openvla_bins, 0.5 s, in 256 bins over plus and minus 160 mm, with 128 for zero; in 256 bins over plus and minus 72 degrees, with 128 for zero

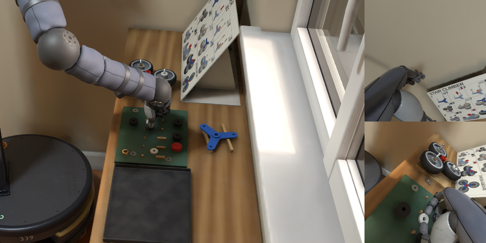R -93 6 1655, -8 78 62, 1 -62 78, 7, tips 17 30 106, 18 61 108, 6 43 72, -10 41 64, -21 39 58. L 62 -644 1608, -8 78 63, -97 9 -24, 96, tips 15 12 123, 21 -106 124, 4 -106 125, -13 -107 122, -28 -104 102. Camera 1815, 8 -78 -63

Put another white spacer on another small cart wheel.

118 70 138 128 128 128 10 128 128 128 128 128 128 128 129 126 128 129 126 128 129 126 128 128 128 128 128 128 255 128 128 128 128 128 128 128 128 128 128 128 128 128 128 128
